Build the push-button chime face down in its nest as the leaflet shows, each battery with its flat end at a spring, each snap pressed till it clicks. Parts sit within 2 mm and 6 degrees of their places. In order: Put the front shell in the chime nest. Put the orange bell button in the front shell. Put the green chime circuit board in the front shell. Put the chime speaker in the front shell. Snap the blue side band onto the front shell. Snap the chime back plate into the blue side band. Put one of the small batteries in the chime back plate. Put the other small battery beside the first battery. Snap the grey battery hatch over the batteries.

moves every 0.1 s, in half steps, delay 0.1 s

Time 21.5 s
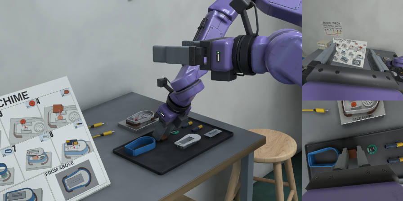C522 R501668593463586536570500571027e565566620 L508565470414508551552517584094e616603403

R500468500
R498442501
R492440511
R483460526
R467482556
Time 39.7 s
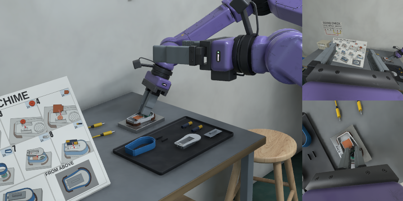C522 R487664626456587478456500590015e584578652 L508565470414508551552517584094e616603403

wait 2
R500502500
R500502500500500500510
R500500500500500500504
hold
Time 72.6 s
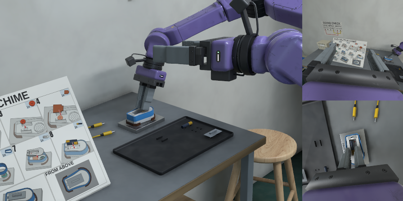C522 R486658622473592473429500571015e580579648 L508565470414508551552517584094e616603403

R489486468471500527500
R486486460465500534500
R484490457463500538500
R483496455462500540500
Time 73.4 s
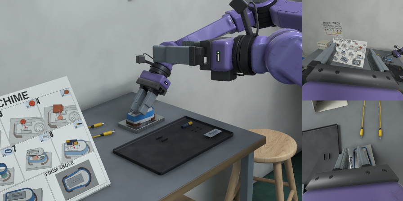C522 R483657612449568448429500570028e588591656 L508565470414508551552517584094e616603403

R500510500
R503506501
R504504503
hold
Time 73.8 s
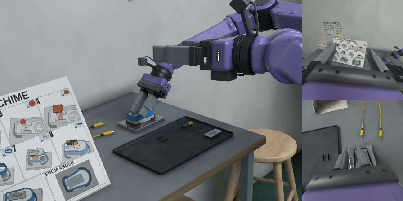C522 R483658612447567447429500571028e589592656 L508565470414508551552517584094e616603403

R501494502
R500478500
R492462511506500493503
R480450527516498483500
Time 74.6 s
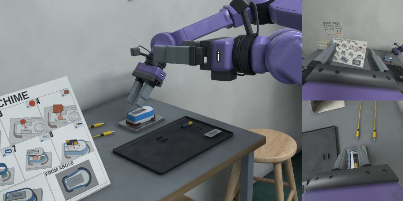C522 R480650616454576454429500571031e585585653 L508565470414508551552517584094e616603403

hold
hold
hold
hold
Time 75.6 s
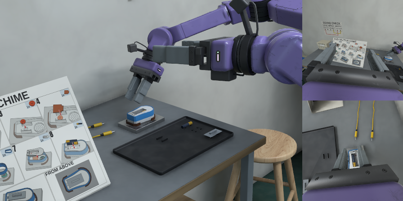C522 R479646617455577455429500571019e586582654 L508565470414508551552517584094e616603403

R564484494509500491500e537466522
R592494494513500485500e556458529
R616498492516500483500
R626502491517500481500
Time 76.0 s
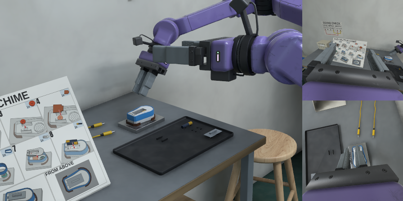C522 R487643617457580458429500571019e590578656 L508565470414508551552517584094e616603403

R633510490517498481500
R631522491519498480500
R622542491517498481500
R609564492516500482500
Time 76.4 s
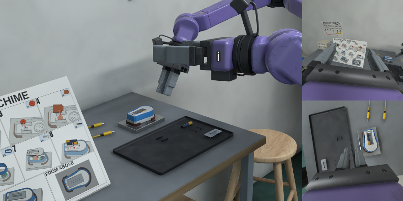C522 R509644615466588467429499571019e604574663 L508565470414508551552517584094e616603403

R585590493513500485500
R562604495
R536588496
R519560498503500496500
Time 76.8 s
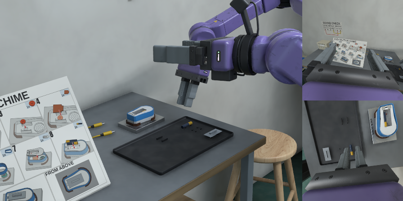C522 R521657614472592473429500571019e607576664 L508565470414508551552517584094e616603403

hold
R504512500
hold
hold
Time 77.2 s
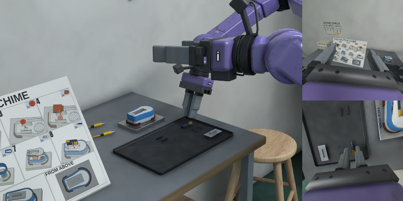C522 R523663614473593473429500571019e606577664 L508565470414508551552517584094e616603403

hold
R500514500
R500526500
R500530500
R500528500
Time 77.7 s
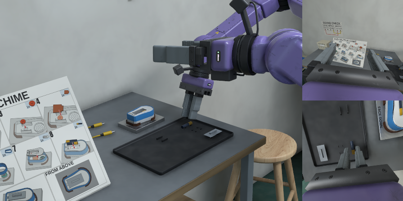C522 R523665614473593473429500571019e605578664 L508565470414508551552517584094e616603403

R498518501
R501512502
hold
R500504500
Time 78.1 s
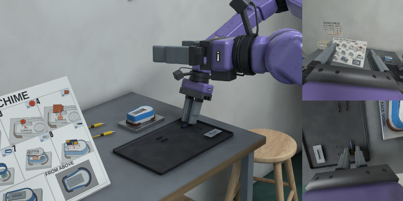C522 R523668614474593473429500571019e604578663 L508565470414508551552517584094e616603403

R500502500
R500500500500500500488
R500500500
hold
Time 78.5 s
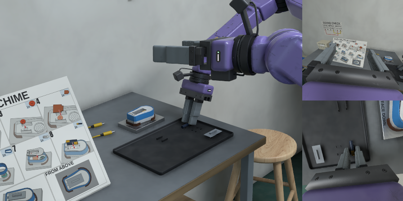C522 R523668614473593473429500571009e604578663 L508565470414508551552517584094e616603403

hold
hold
R500500500500500500497
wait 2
R500468500
R500436500
R494418501500510500500
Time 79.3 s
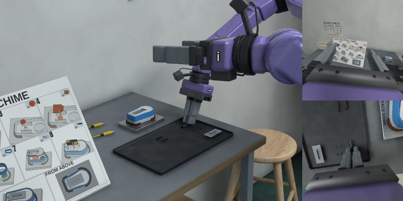C522 R523667614473593473429500571009e605578664 L508565470414508551552517584094e616603403

R487420502502524499500
R471436505503550496500
R458452509504572494500
R448470511503590492500
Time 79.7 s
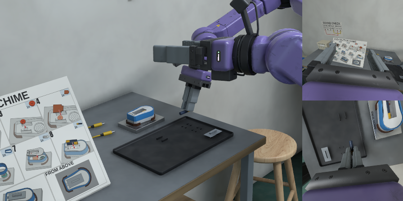C522 R521655615471593478441500580009e606573663 L508565470414508551552517584094e616603403

R443486511503600492500
R444494513503602492500
R446498512501604493500
R447500514501604493500
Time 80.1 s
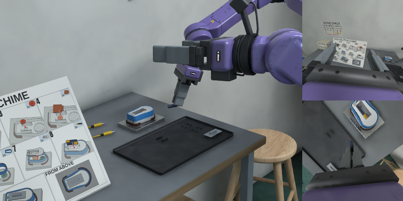C522 R512652617468595496488500599009e596568657 L508565470414508551551517584094e616603403

R449500513498604492500
R451500512498604492500
R452500512497604493500
R454500511497604493500
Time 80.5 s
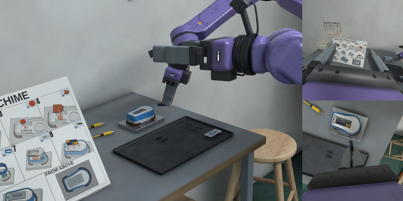C522 R505652619474596510536500593009e587566651 L508565470414508551551517584094e616603403

R454500511495604494500
R456500510493604494500
R457500507494604496500
R459500506494604496500
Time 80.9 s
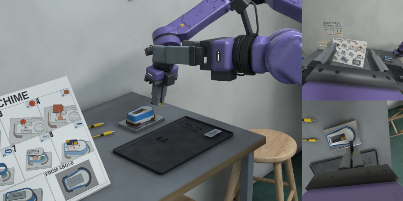C522 R497653621488597519584500554009e575568640 L508565470414508551551517584094e616603403

R460500504493602499500
R460500504491602500500
R461502501491602500500
R461502501492602502500
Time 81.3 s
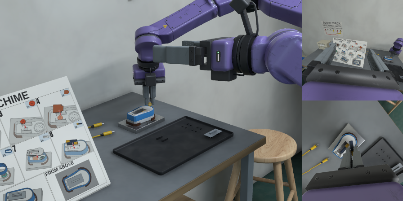C522 R491653622499598519600500502009e568573631 L508565470414508551551517584094e616603403

R460502499492602502500
R462502498493596503500
R465504497493586503500
R473506495495566504500
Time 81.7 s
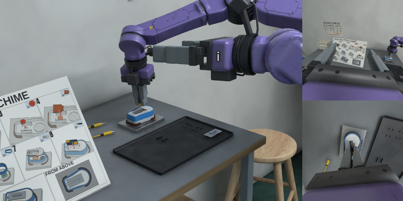C522 R486653622507599513590500456009e563579624 L508565470414508551551517584094e616603403

R480508496497546504500
R488510499499526503500
R494512501
hold
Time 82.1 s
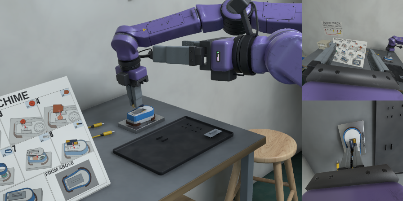C522 R482654621508599508572500430009e560585617 L508565470414508551552517584094e616603403

hold
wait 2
R501502502
R501506502
R501512502
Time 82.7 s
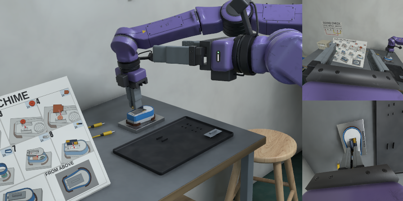C522 R482655621508599508571500430009e560586617 L508565470414508551552517584094e616603403

R501516502
R500518500
R500516500
R499514498
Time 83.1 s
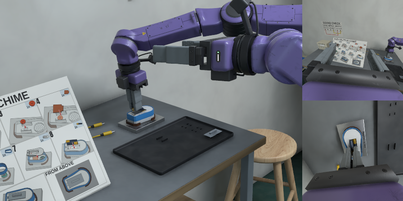C522 R482658621508599508571500430009e560587617 L508565470414508551552517584094e616603403

hold
hold
hold
hold
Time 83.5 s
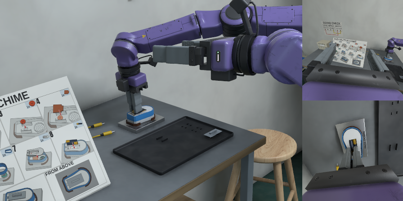C522 R482659621508599508571500430009e560588616 L508565470414508551552517584094e616603403

hold
R500500500500500500506
hold
R500496500
R500480500
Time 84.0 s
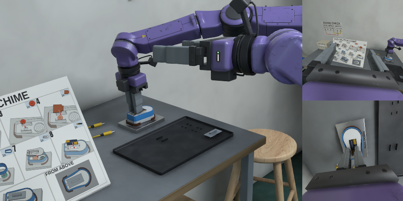C522 R482659621508599508571500430015e560588616 L508565470414508551552517584094e616603403

R500462500500500500515
R500454500
R500458500
hold
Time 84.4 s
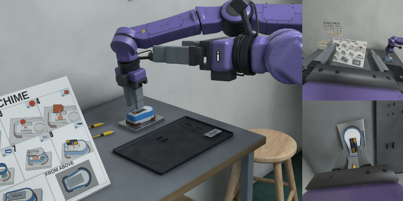C522 R482653621508599509571500430030e560585617 L508565470414508551552517584094e616603403

R501486502
hold
hold
hold
hold
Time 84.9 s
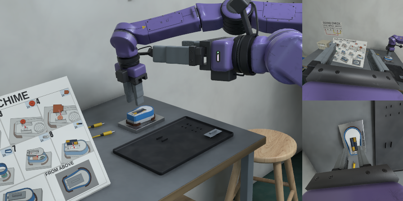C522 R482652621508599509571500430030e560584617 L508565470414508551552517584094e616603403

R500472500
R500450500500498500489
R505448497502490499500
R515466495501476497500
R531484490505452496500
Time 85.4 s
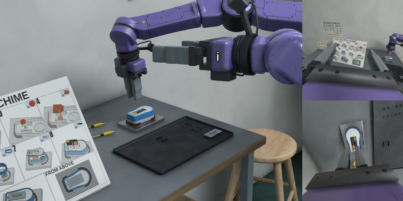C522 R482646621508599509573500431019e561579619 L508565470414508551552517584094e616603403

R544494486506428495500
R553496481509410496500
R558496477509400496500
R560496473510398498500
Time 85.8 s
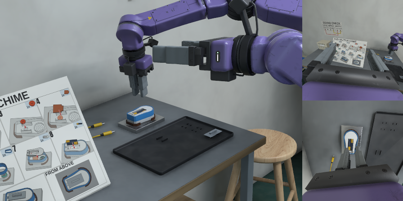C522 R488644619506599515593501462019e566571627 L508565470414508551552517584094e616603403

R560498472510396498500e547446548
R561498471511396499500
R561498469512396501500
R562498468512398503500
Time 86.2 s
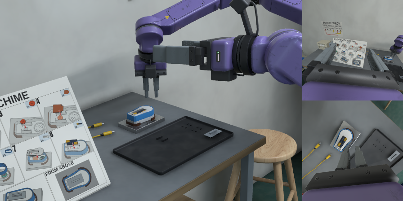C522 R497644615496597522599501517019e574563635 L508565470414508551552517584094e616603403

R562498466511398504500
R563498465509398505500
R562500464508396507500
R564498463506396508500
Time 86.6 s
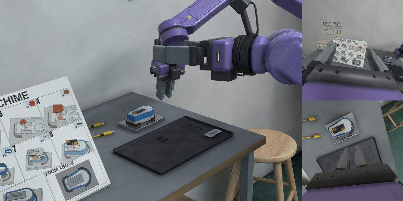C522 R507644610481596521575500566019e583559643 L508565470414508551552517584094e616603403

R566498462505396511500
R568498461504398509500
R569498458503398512500
R570500460501398511500
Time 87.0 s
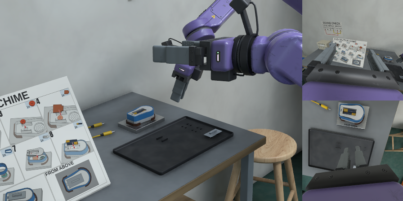C522 R515643605468594512535500594019e591559650 L508565470414508551552517584094e616603403

R571500459499396512500
R572506461498396510500
R574516460496398511500
R570536465496404511500
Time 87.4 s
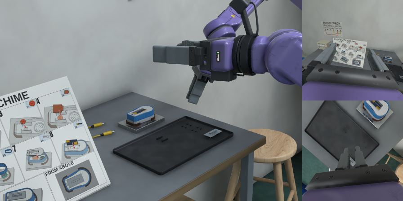C522 R528644598462592490474500597019e606564660 L508565470414508551552517584094e616603403

R564558467494414510500
R548584475494434507500
R536600483495452504500
R522586490
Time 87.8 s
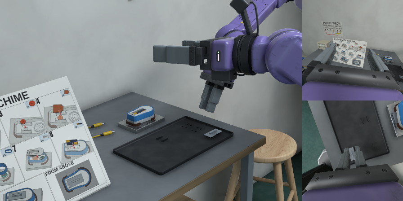C522 R536651594465590473438500578019e611571664 L508565470414508551552517584094e616603403

R512558497
hold
R502512499
hold
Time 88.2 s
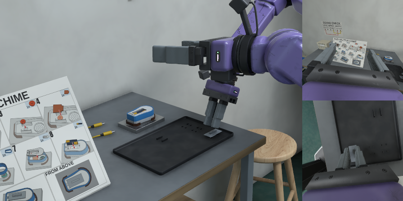C522 R539662593468589468429500570019e608574664 L508565470414508551552517584094e616603403

hold
R500500500
hold
hold
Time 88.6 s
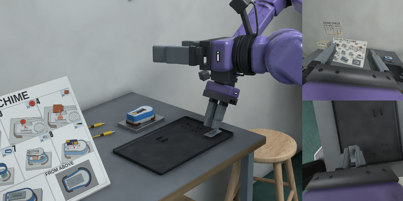C522 R539662593468589468429500571019e608574664 L508565470414508551552517584094e616603403

R501506502
R499514503
R499520503
R498520501
R500516500
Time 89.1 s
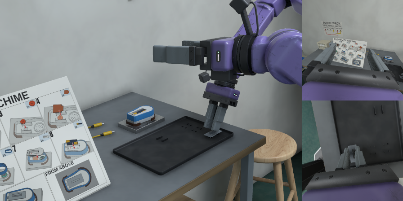C522 R539664593468589468429500571019e607574664 L508565470414508551552517584094e616603403

R500510500
hold
hold
hold
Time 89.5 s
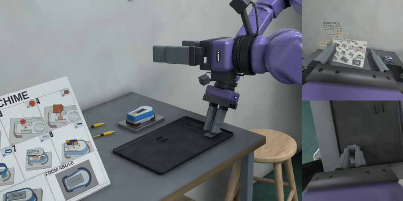C522 R539666593468589468429500571019e606575663 L508565470414508551552517584094e616603403

R500500500500500500481
hold
hold
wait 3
R500468500
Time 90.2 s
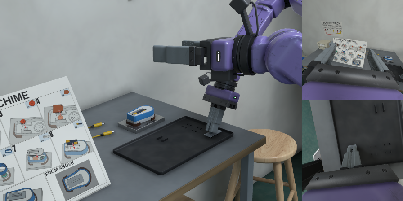C522 R539666593468589468429500571003e606575663 L508565470414508551552517584094e616603403

R498438501
R486422507
R469430515
R435454531
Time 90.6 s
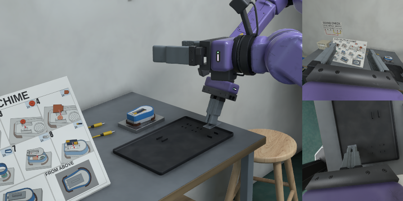C522 R537657594468589468429500571003e610573664 L508565470414508551552517584094e616603403

R402476546
R377492558
R366496564
R363498565
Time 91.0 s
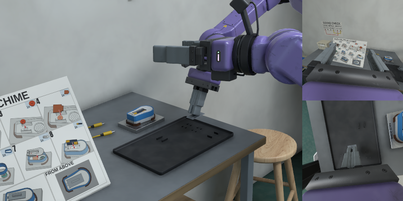C522 R521654601469589468429501570003e603571661 L508565470414508551552517584094e616603403

R363498565
R363500565
R363500565
R372502561
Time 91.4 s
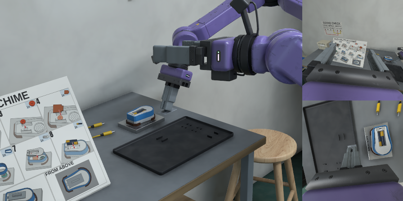C522 R500654611469589468429501570003e590573655 L508565470414508551551517584094e616603403

R384504555
R412506544
R438506532
R465510519
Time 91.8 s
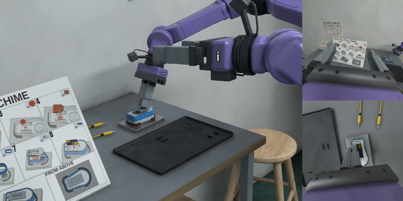C522 R484654618469589467429501570003e580578649 L508565470414508551552517584094e616603403

R483512510
hold
hold
hold
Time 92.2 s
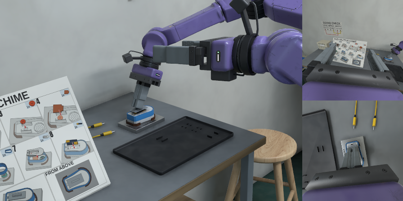C522 R482656620468589468429500571003e579580647 L508565470414508551552517584094e616603403

hold
R500504500
R501506502
R501510502
R501510502
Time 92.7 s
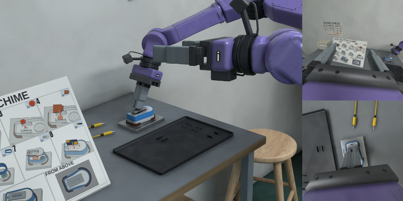C522 R482657620468589468429500571003e579580647 L508565470414508551552517584094e616603403

hold
R502504499
R502508499
R502512499
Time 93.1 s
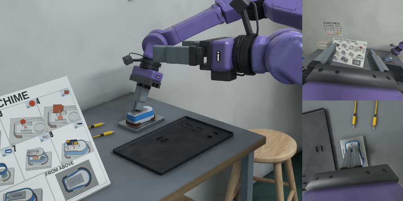C522 R482657620468589468429500571003e579581647 L508565470414508551552517584094e616603403

R500518500
R500520500
hold
hold
